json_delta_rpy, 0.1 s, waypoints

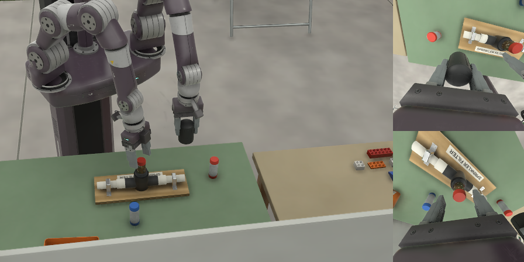R 387 -50 147, 14 6 -99, -40 92 0, 65. L 404 121 202, 0 0 -100, -42 -91 0, 50. Base. Camera 1490 -720 1353, -59 48 -64, 59 80 6

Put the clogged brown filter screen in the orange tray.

{"right": {"position": {"x": 2.4, "y": 3.2, "z": -30.0}, "grip": 0.64}, "left": {"position": {"x": -0.9, "y": 0.2, "z": 0.1}, "grip": 0.43}, "base": {"forward": -0.3, "left": 0.1, "turn_left": 0.0}}
